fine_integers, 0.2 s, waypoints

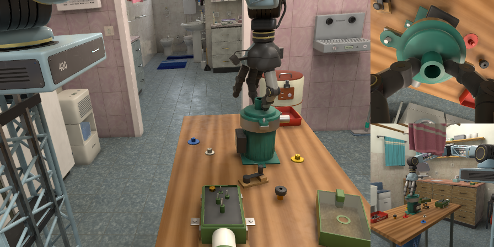R 642 185 192, -1 3 -100, -37 93 3, 30, tips 0 -28 174, 30 101 174, 0 26 177, -30 95 175. Base. Camera 486 -658 488, -8 92 -39, 100 6 -7
64230,18480,19191,5852,-30832,-448,3037,0,-2809,17410,3034,10078,17416,0,2557,17691,-3034,9535,17531,0,0,0

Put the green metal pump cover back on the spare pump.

64254,18460,21179,5821,-30778,-373,3561,0,-3097,17417,3034,10254,17282,0,2795,17706,-3034,9803,17397,35,1,2
